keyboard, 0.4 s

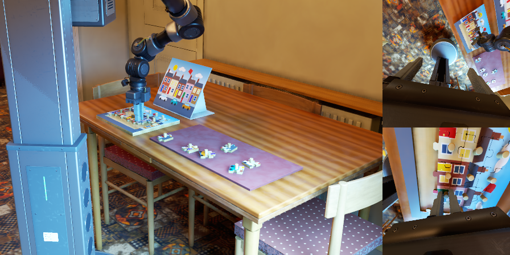R -210 613 1790, 0 100 0, 50 0 86, 14. L -441 163 1730, 0 100 0, 100 0 -5, 110. Base. Camera 1420, 0 34 94, 100 -1 0

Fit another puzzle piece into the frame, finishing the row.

R> r8 z8
